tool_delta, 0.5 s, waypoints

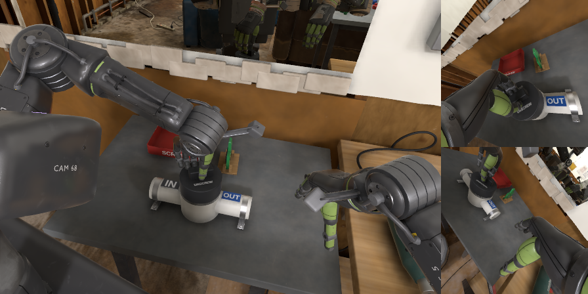R 200 463 346, 0 100 -1, -21 1 98, 96, tips 15 -12 123, 21 106 124, 4 106 125, -13 107 122, -28 104 102. L -23 497 496, 0 100 0, 23 0 -97, 20, tips 15 -30 125, 21 -65 126, 4 -64 126, -13 -63 122, -28 -58 109. Base. Camera 636, 3 65 76, 100 -5 0

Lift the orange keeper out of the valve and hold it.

R500500500500500500500t500500500 L499500482500500480483t502488497i500509498m500505499r500503499l501499500 B500500500
